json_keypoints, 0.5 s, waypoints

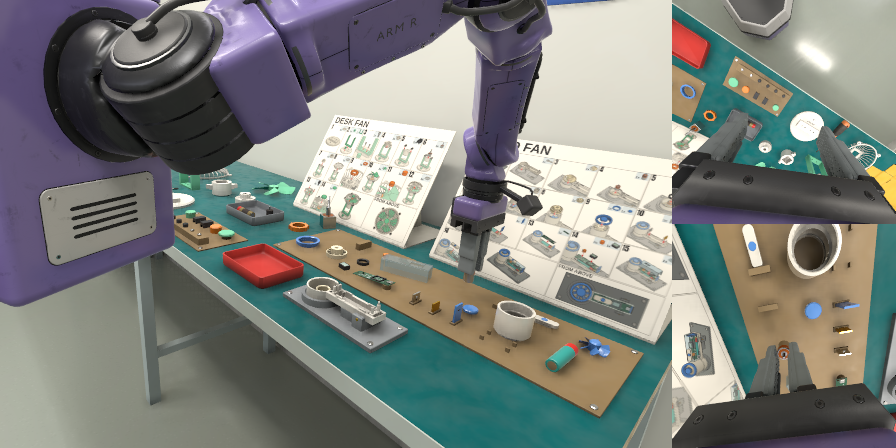R 529 -441 62, 1 -1 -100, -93 38 -1, 16. L 510 279 329, 0 0 -100, 0 100 0, 94. Base. Camera -196 -498 342, 87 38 -31, 42 -90 6
{"right": {"points": [528.7, -440.1, 181.6, 546.2, -447.6, 61.8, 512.8, -433.9, 61.5]}, "left": {"points": [510.4, 279.0, 449.4, 510.3, 336.1, 329.4, 510.3, 222.1, 329.4]}, "base": [0.0, 0.0, 0.000]}

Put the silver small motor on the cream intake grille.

{"right": {"points": [410.8, -272.0, 204.4, 423.1, -277.3, 84.3, 397.6, -266.9, 84.4]}, "left": {"points": [509.8, 279.9, 449.4, 509.8, 336.8, 329.3, 509.8, 222.8, 329.4]}, "base": [0.2, 0.0, 0.000]}
